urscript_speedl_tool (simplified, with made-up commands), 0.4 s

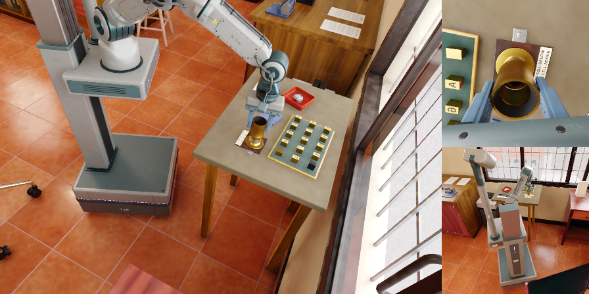R 183 631 689, -1 100 0, -98 -1 21, 50. Base. Camera 1516, 7 73 68, 100 -9 0

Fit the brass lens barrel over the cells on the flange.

speedl(in_tool([0.002, 0.000, 0.012, 0.02, 0.00, -0.71]), a=5)
rq_move(163)
set_base([0.000, 0.000, 0.000])
